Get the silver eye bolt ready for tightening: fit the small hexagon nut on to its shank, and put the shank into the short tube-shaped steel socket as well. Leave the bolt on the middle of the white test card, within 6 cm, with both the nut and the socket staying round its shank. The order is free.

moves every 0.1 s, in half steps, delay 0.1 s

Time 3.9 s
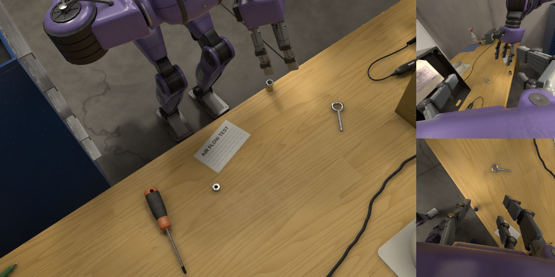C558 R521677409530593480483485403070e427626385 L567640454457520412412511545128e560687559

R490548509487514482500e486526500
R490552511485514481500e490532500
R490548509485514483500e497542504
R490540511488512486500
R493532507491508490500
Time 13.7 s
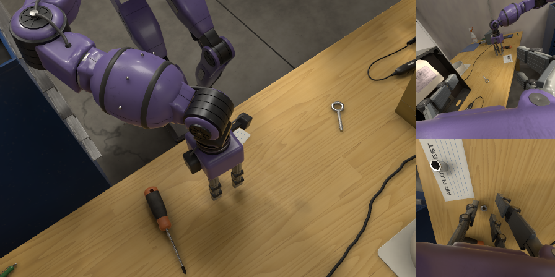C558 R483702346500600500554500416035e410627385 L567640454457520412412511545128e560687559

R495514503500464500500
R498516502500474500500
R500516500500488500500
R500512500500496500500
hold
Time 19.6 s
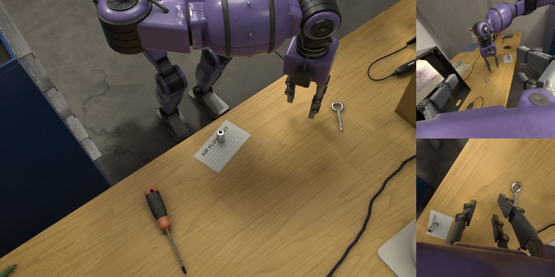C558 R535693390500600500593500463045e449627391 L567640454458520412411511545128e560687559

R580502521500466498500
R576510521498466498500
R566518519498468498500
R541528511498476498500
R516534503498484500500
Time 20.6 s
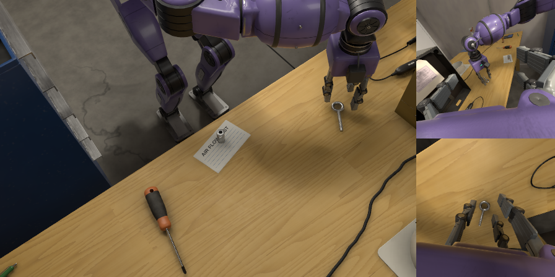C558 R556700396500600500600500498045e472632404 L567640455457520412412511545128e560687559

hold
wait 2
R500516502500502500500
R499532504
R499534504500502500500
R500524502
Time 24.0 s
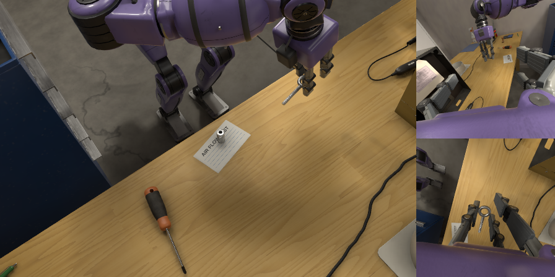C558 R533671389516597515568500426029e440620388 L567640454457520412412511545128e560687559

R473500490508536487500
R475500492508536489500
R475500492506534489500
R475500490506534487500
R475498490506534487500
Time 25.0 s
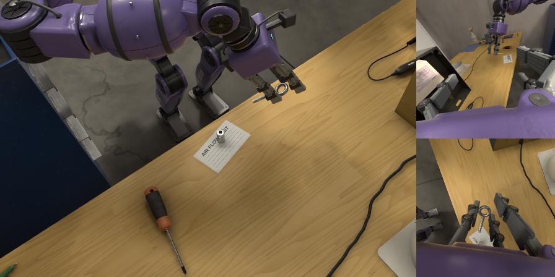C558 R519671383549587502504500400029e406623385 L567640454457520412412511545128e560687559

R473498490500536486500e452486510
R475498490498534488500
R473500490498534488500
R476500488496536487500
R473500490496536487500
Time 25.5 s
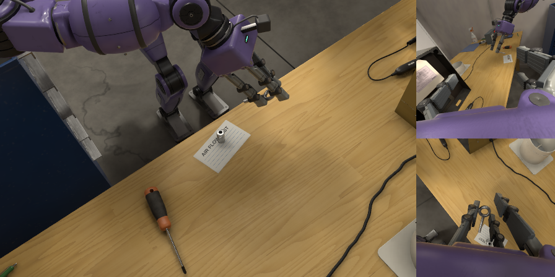C558 R512671380557580483471500404029e393621388 L567640454457520412412511545128e560687559

R475498490494536487500
R474500488494536487500
R474500488494536489500
R473500490492534489500
R473500490491534490500
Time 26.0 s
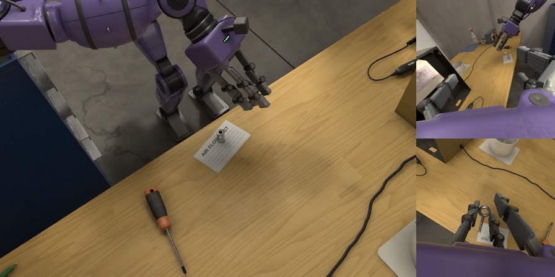C558 R505670377556572459441500419029e387622390 L567640454457520412412511545128e560687559

R473498490491536490500
R473500490489536490500e517514495
R473500490489536492500e519518493
R474498488489536492500e528520492
R474498488489536494500e532524491
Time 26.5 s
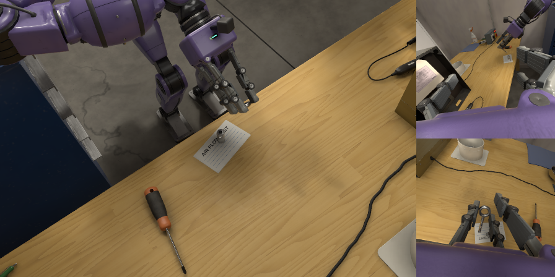C558 R497670374545562435418500443029e389626389 L567640454457520412412511545128e560687559

R471504489487536494500e538526490
R471500489487536496500e542528491
R473502492487536496500e546530491
R473502490487536496500e548528494
R471508489486536498500e550512492
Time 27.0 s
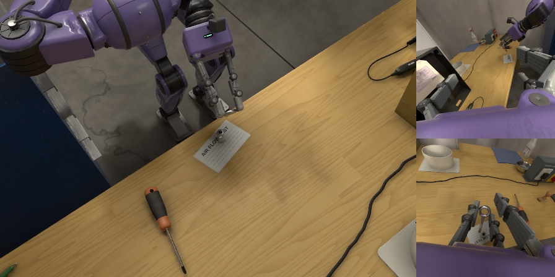C558 R490670371523551417404501473029e398633387 L567640454457520412412511545128e560687559

R473510491488536500500e556496491
R483510493490530500500e556486493
R492512497492524501500e562446492
R492514499494520501500e570408495
R490514496494518501500e572414504
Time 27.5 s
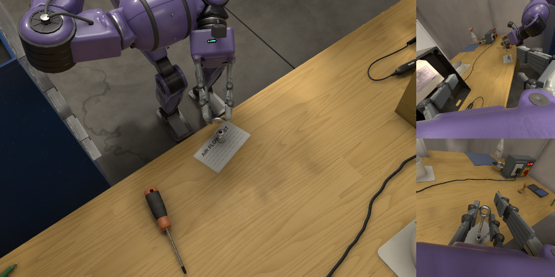C558 R485673370500541409400501500029e412629385 L567640454457520412411511545128e560687559

R492520497496518501500e566446507
R496520499498512502500e548472506
hold
hold
R500500500
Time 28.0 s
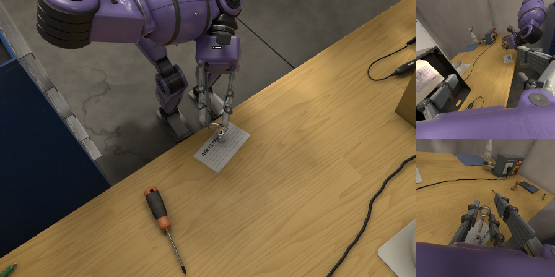C558 R484677369490537408401500511029e426616386 L567640454457520412412511545128e560687559

R500502500500500500500
hold
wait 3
R502500502
R501504504e508498501
R501506508e512496502
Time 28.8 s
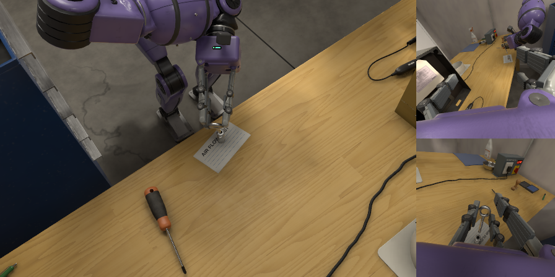C558 R484677369490537408401500511029e426616386 L567640454457520412412511545128e560687559

R503506509e514496502
R503508509e516494503
R503508509e516494503
R501510506e514494502
R499510504e510494502
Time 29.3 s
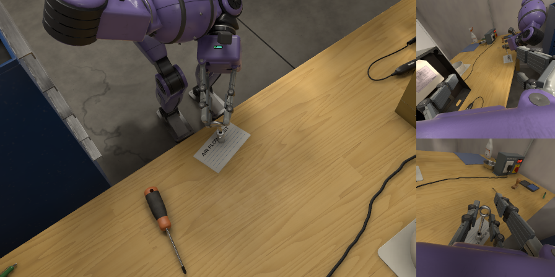C558 R484679372490537408401500511029e430615386 L567640454457520412412511545128e560687559

R500508502e508494501
R500506500e512492504
R500506498e512488504
R500504498e510486504
R498502500e513488506
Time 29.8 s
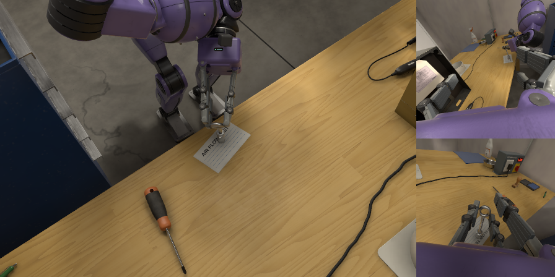C558 R484681372490537408401500511029e433613387 L567640454457520412412511545128e560687559

R500502502498502500500e517488505
R501504504492502501500e526496504
R501504508488500502500e537496508
R502502511486500502500e545492511
R504502513488500502500e558486520
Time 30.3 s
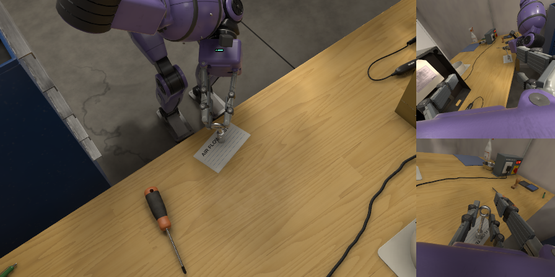C558 R484682373489532406401500511029e439610389 L567640454457520412412511545128e560688559

R502504512488500502500e565476523
R500504510488500502500e562480528
R500504510489502502500e558484528
R501506508489502502500e558492530
R501506506489500502500e550492527
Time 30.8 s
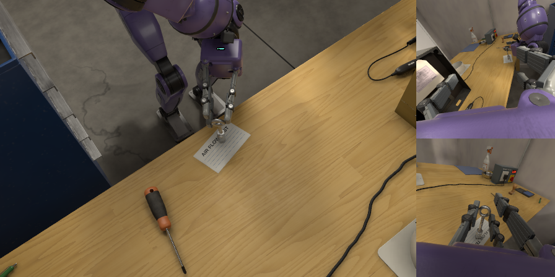C558 R484683376489520403401500511029e455606395 L567640454457520412412511545128e560687559

R501506506490500500500e543500523
R499506506492500501500e535504520
R499510504494500501500e528508515
R502510502496500499500e520508511
R500508502
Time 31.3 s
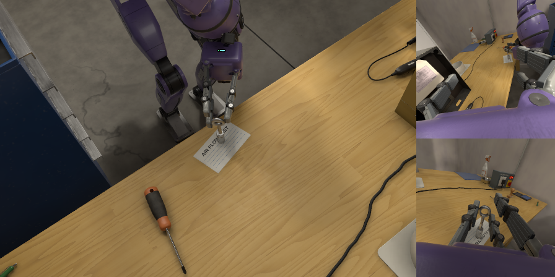C558 R484685377489511401401500511029e466606401 L567640454457520412412511545128e560687559

R500506502
R500504500
R500504500
R500504500
R500504500
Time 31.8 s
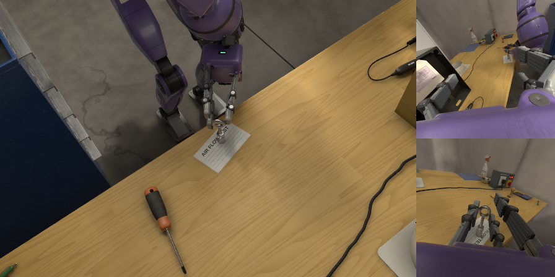C558 R485686377489511401401500511029e467608402 L567640454457520412412511545128e560687559

hold
R500502500
R500504500
R500506500
R500500500
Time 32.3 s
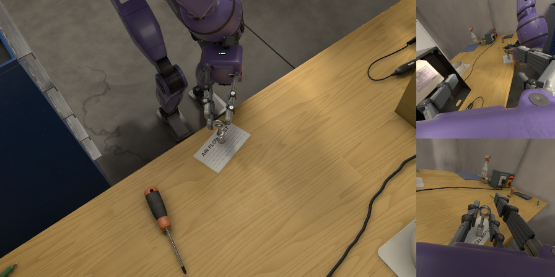C558 R485687377489510401401500511029e467608402 L567640454457520412412511545128e560687559

hold
hold
hold
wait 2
R500500502
R501500504496500501500e516500511
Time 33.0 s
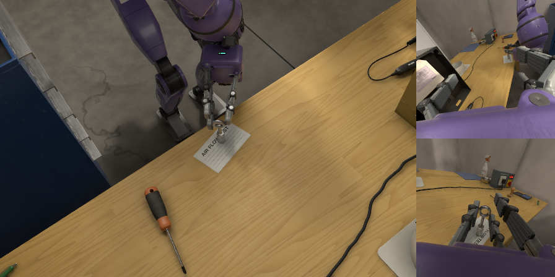C558 R485687377489511401401500511029e467608402 L567640454457520412412511545128e560687559

R503500507491500503500e535500524
R505498505
R506498501
hold
hold
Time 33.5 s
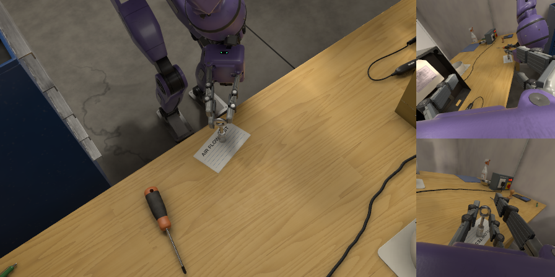C558 R485687378489507401401499511029e472608405 L567640454457520412412511545128e560687559

R498500502
R494500501
R492500499
R494500499
hold
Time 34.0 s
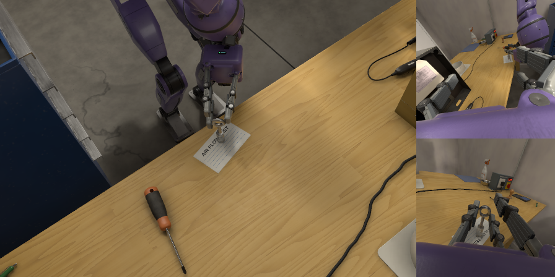C558 R484687378489507401401499511029e471608405 L567640454457520412412511545128e560687559

R504500503
R506500503
R504500503
R502500502
R502500502
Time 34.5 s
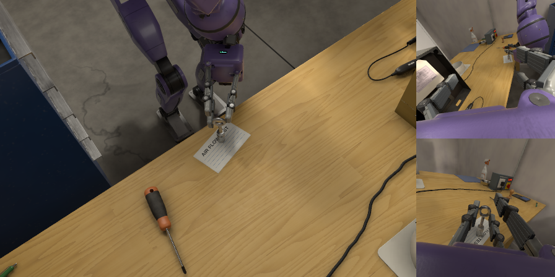C558 R485687379489507401401499511029e472608405 L567640454457520412412511545128e560687559

R500500500
R499500496e502498502
R497500491e502494502
R499500494
hold
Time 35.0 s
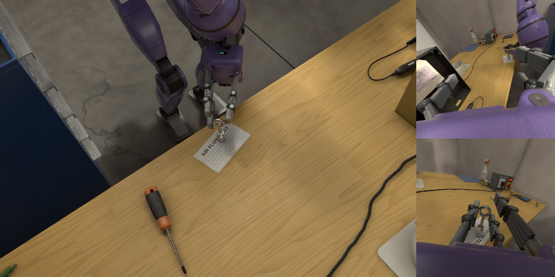C558 R485687378489507401401499511029e472608405 L567640454457520412412511545128e560687559

R500500502
R501502504
R501502504
hold
R500502500
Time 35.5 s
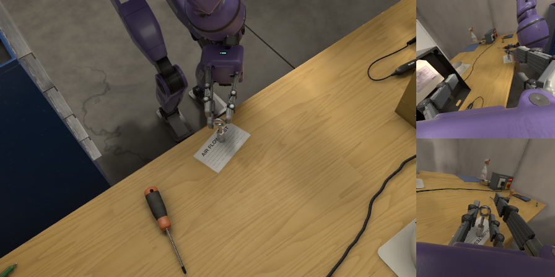C558 R485687378489507401401499511029e472608405 L567640454457520412412511545128e560688559

hold
R500504500
hold
R500504498504500501500
R499504496506500499500
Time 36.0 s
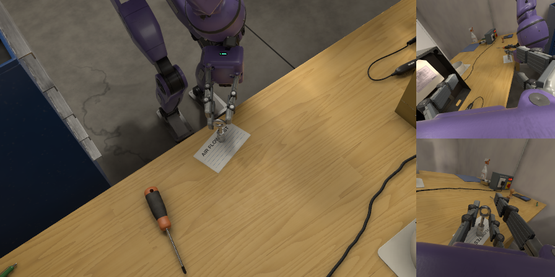C558 R485688378489507401401499511029e472609405 L567640454457520412412511545128e560688559

R499504496
R498506498
hold
hold
hold
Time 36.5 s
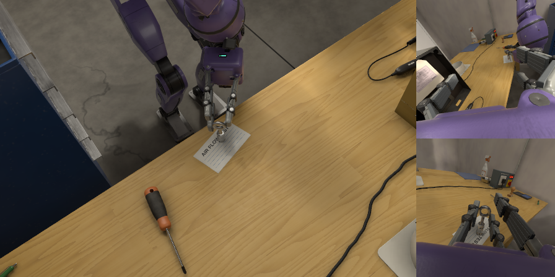C558 R485689378489510401401499511029e471609405 L567640454457520412412511545128e560688559

R498502488516500499500
R498504477531500497500e438456470
R496502473537500496500e410458457
R496504475537500496500e400470455
R498506473537500494500e397476461
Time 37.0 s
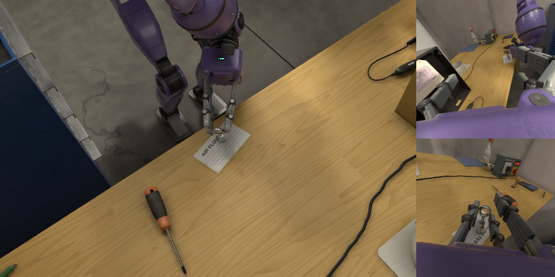C558 R484690373489531406401499511029e460602399 L567640455457520412412511545128e560688559

R498508475537500494500e398488467
R496508475535498496500e397494471
R496508475535498496500e402500478
R496510475535500496500e412506483
R498510477537500496500e421504489
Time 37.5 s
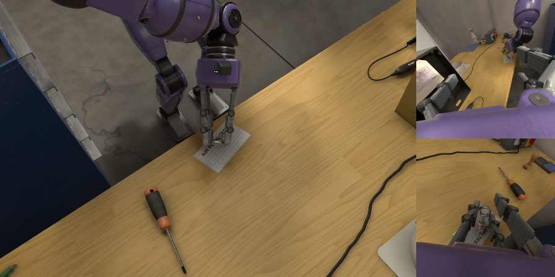C558 R483692367491559420401499511029e433598390 L567640454457520412412511545128e560687559

R497512479537500496500e436498496
R497514479535500494500e449496500
R497518481535500494500e457496501
R499516484535500496500
R498518486537500496500
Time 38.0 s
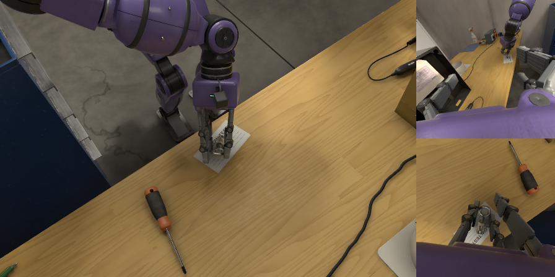C558 R483696361493585448401499511029e416598389 L567640454457520412412511545128e560687559

R498520488537500496500
R498520488535500494500
R498522489535500496500
R499520494533500495500
R500518498531500495500
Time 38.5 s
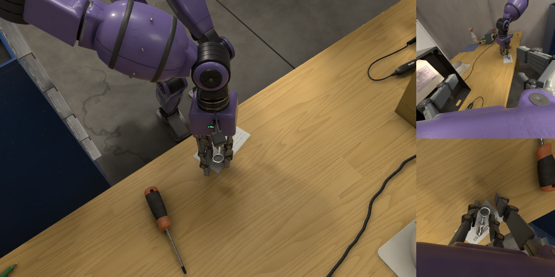C558 R482701358497598480401499511029e411602388 L567640454457520412412511545128e560687559

R500514502525500496500
R499512506519500497500
R500508510512498498500
R500504512
R502502512502500500500
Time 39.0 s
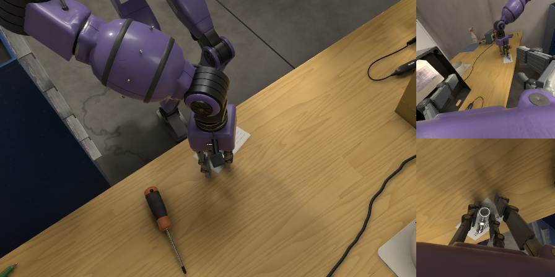C558 R482705359500600499401500510029e411607387 L567640454457520412412511545128e560687559

R502500511
R503502509502500500500
R501502504502500500521
R500502502
hold
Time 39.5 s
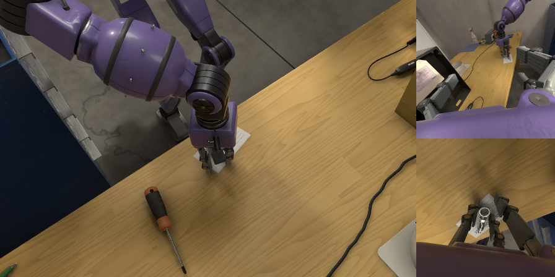C558 R483705361499600500401500510029e411607387 L567640454457520412412511545128e560687559

hold
hold
hold
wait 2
R500480500
R500458500498500500530
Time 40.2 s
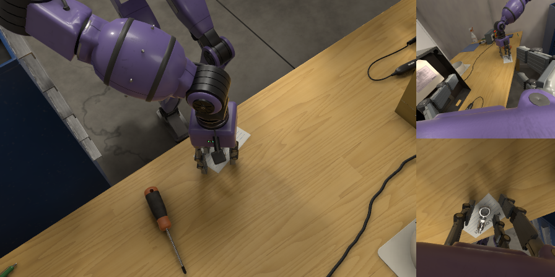C558 R483705361499600500401499511050e411608387 L567640454457520412412511545128e560687559

R497446504486500502500e486462510
R496448512471500503500e486450514
R495446517463500504500
R492448521463500504500
R490450525463500504500
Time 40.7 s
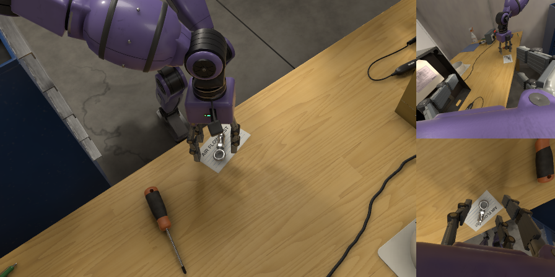C558 R482692363498598481401500511074e407598389 L567640454457520412412511545128e560687559

R490452527463502506500
R489454531463502506500
R491456531465500506500
R489456529465500506500
R490460527469500505500e527474509
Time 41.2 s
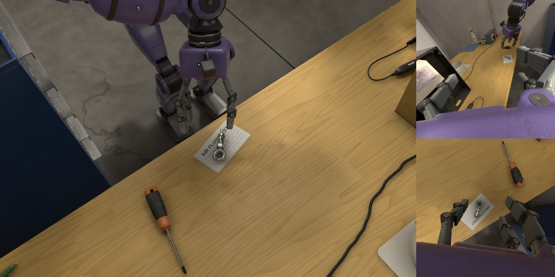C558 R479679371494585448401500511080e407590392 L567640454457520412412511545128e560687559

R495476517481500503500
hold
hold
R498502498
hold
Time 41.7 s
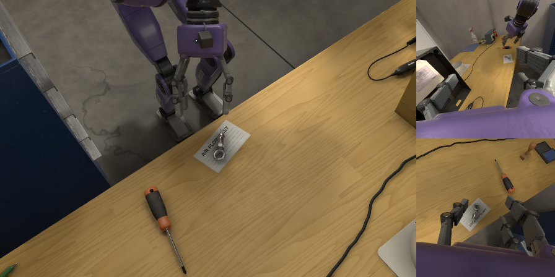C558 R478673375493576436401500511080e411586393 L567640454457520412412511545128e560687559

hold
hold
hold
hold
hold
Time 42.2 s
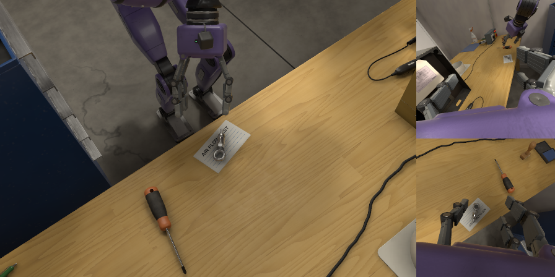C558 R478673374493577436401500511080e411586393 L567640454457520412412511545128e560687559

hold
hold
hold
hold
hold
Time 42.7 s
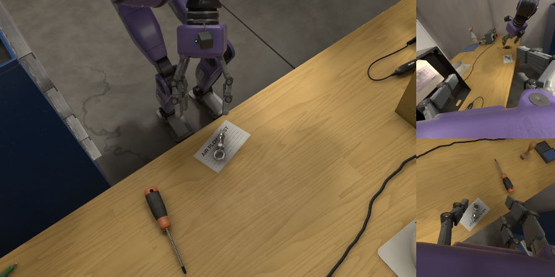C558 R478673374493577436401500511080e411586393 L567640454457520412412511545128e560687559

done
